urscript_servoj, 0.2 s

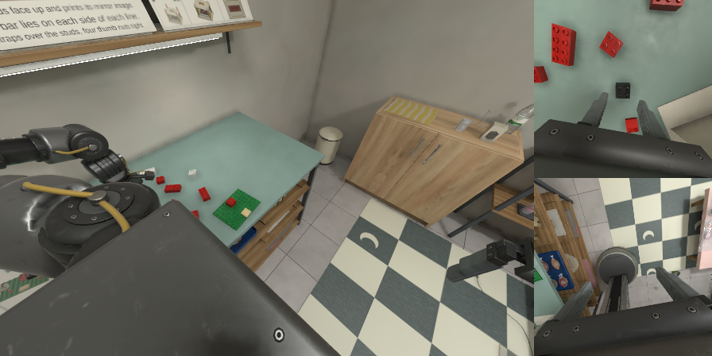R joints 127 31 -87 137 -79 37 -158, 350 -155 353, 0 0 -100, 0 -100 0, 110. L joints 77 123 -101 116 -67 -4 -141, 100 663 74, 0 -1 -100, -67 -74 1, 52. Torso joints 741. Base. Head 40 47. Camera 110 75 637, 52 43 -74, 64 -77 1
servoj([2.2151, 0.5358, -1.5155, 2.3971, -1.3729, 0.6451, -2.7639]) # right
rq_move(0) # right
servoj([1.3498, 2.1501, -1.7669, 2.0266, -1.1727, -0.0628, -2.4540]) # left
rq_move(135) # left
set_torso([0.741])
set_base([0.000, 0.000, 0.0000])
set_head([0.6981, 0.8193])

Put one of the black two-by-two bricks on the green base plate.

servoj([2.2150, 0.5368, -1.5154, 2.3987, -1.3728, 0.6448, -2.7633]) # right
servoj([1.3549, 2.1417, -1.8070, 2.0124, -1.1431, -0.0836, -2.4573]) # left
set_base([0.000, 0.000, -0.0002])
